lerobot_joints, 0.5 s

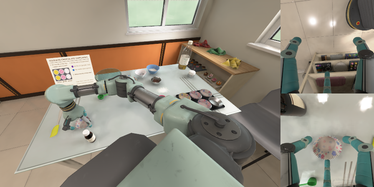R joints 76 6 -80 79 113 -117 81, 518 31 29, 0 0 -100, 87 49 0, 92, tips 0 -54 146, 46 27 146, -47 27 147. L joints 93 133 -82 114 -131 125 -152, 67 623 140, 0 0 -100, -1 -100 0, 142, tips 0 82 147, 71 -41 147, -71 -41 147. Torso joints 269. Base. Head -40 45. Camera 86 -49 547, 54 -46 -70, -64 -77 0
{"right_j1.pos": 75.6, "right_j2.pos": 5.8, "right_j3.pos": -79.6, "right_j4.pos": 78.7, "right_j5.pos": 113.2, "right_j6.pos": -117.2, "right_j7.pos": 80.9, "right_grip.pos": 64, "right_thumb_x.pos": 0.0, "right_thumb_y.pos": -53.5, "right_thumb_z.pos": 146.4, "right_index_x.pos": 46.5, "right_index_y.pos": 27.0, "right_index_z.pos": 146.5, "right_middle_x.pos": -46.8, "right_middle_y.pos": 27.1, "right_middle_z.pos": 146.6, "left_j1.pos": 92.8, "left_j2.pos": 132.6, "left_j3.pos": -81.6, "left_j4.pos": 114.2, "left_j5.pos": -131.1, "left_j6.pos": 124.5, "left_j7.pos": -152.4, "left_grip.pos": 100, "left_thumb_x.pos": 0.0, "left_thumb_y.pos": 82.0, "left_thumb_z.pos": 146.6, "left_index_x.pos": 71.1, "left_index_y.pos": -41.0, "left_index_z.pos": 146.5, "left_middle_x.pos": -71.1, "left_middle_y.pos": -41.0, "left_middle_z.pos": 146.5, "t1.pos": 268.7, "forward.pos": 0.0, "left.pos": 0.0, "turn_left.pos": 0.0, "pan.pos": -40.0, "tilt.pos": 44.7}

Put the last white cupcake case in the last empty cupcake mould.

{"right_j1.pos": 75.5, "right_j2.pos": 5.7, "right_j3.pos": -79.6, "right_j4.pos": 78.6, "right_j5.pos": 113.0, "right_j6.pos": -117.1, "right_j7.pos": 80.7, "right_grip.pos": 56, "right_thumb_x.pos": 0.0, "right_thumb_y.pos": -48.5, "right_thumb_z.pos": 146.4, "right_index_x.pos": 42.5, "right_index_y.pos": 24.0, "right_index_z.pos": 146.5, "right_middle_x.pos": -42.1, "right_middle_y.pos": 23.7, "right_middle_z.pos": 146.6, "left_j1.pos": 92.8, "left_j2.pos": 132.6, "left_j3.pos": -81.6, "left_j4.pos": 114.2, "left_j5.pos": -131.1, "left_j6.pos": 124.5, "left_j7.pos": -152.4, "left_grip.pos": 100, "left_thumb_x.pos": 0.0, "left_thumb_y.pos": 82.0, "left_thumb_z.pos": 146.6, "left_index_x.pos": 71.1, "left_index_y.pos": -41.0, "left_index_z.pos": 146.5, "left_middle_x.pos": -71.1, "left_middle_y.pos": -41.0, "left_middle_z.pos": 146.5, "t1.pos": 268.7, "forward.pos": -0.1, "left.pos": -0.1, "turn_left.pos": 0.0, "pan.pos": -39.9, "tilt.pos": 44.7}
